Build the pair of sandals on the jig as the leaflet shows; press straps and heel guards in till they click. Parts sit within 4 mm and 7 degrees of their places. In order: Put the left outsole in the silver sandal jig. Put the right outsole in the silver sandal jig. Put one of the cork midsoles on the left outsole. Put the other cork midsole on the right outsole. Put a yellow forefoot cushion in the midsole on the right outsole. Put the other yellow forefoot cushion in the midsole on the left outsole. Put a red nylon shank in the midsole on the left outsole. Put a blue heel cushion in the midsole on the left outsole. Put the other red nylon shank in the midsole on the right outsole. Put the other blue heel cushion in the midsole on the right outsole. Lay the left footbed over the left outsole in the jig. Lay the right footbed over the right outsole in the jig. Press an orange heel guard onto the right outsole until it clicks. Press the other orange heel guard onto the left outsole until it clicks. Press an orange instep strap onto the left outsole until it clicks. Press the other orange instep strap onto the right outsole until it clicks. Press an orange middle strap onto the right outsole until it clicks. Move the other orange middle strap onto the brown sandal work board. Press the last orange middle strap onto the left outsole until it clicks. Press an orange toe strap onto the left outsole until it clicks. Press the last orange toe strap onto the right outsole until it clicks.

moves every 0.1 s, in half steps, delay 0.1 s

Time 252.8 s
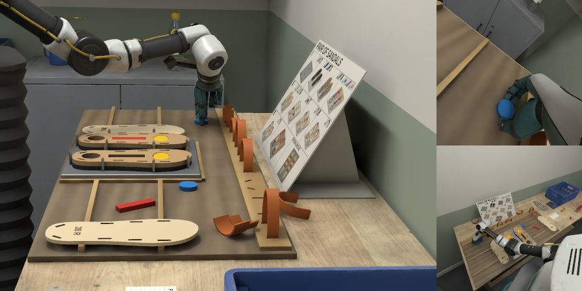C516 R495623730500600500496500600031t515525624i523572625m506572625r490541561l479540555e425571680

Rl500500498
Rt501512497r500501497l500500498
R496490498
R497470496r500501498l500501498
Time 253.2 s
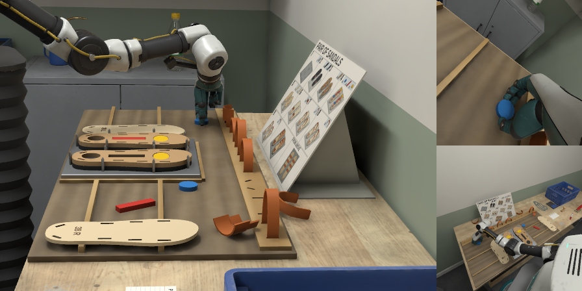C516 R495623730500600500496500600031t515525624i523572625m506571625r490541558l479540553e425571680

R493452481501500498500
R487442454503500499500
R477446423504500500500r499501499l500501499
R471454402505498498500
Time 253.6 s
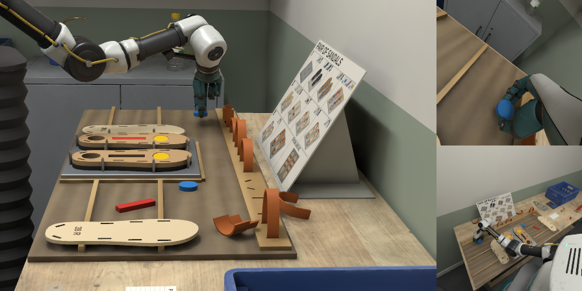C516 R494615725501600501496499600031t515525624i523571625m506571625r490542557l479541551e424574677

R464466394504496497500
R457474391504494497500
R450480392502490496500
R443484397501488498500
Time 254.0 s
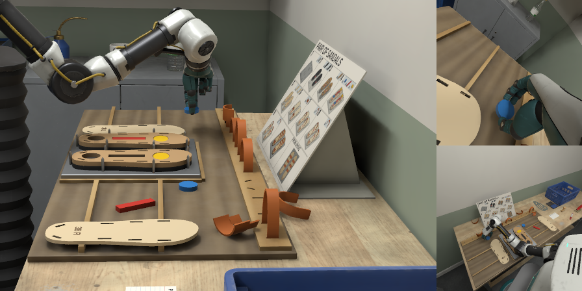C516 R488609704503600504494496600031t515525624i523571625m506571625r490542556l478542551e419585662

R436486403499484497500
R429486406499482497500
R421490411499478497500
R413492418498478499500
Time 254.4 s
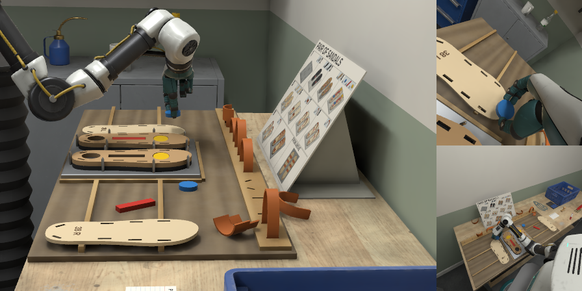C516 R476607685506600504483497599031t515525624i523571625m506571625r490542556l478542551e413591640

R407496427496474500500
R401498433495472502500
R396500439496470505500
R395502445496470505500
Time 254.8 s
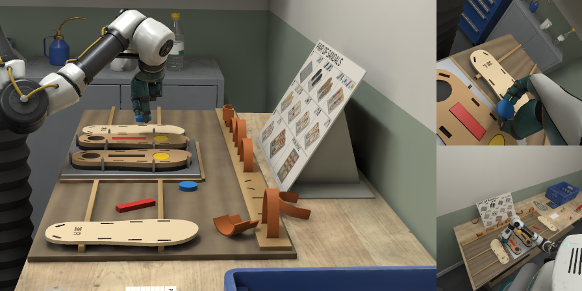C516 R459607671506600503467500594031t515525624i523571625m506571625r490542556l478542551e405589614

R397506451497470507500
R403510458497472507500
R419516466497476507500
R444522478497484505500
